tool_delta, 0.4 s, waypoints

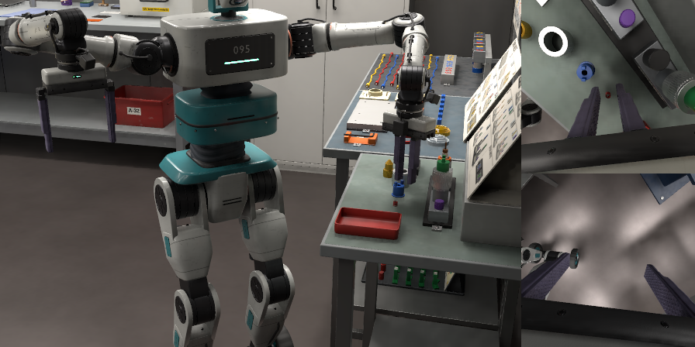R -401 525 1524, 0 100 0, -89 0 -45, 128. L 366 698 1726, 0 100 -1, 69 -1 -72, 28. Base. Camera 771, 0 37 93, 100 1 0

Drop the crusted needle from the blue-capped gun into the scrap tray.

R500500500 L625517409500501483500 B500500500
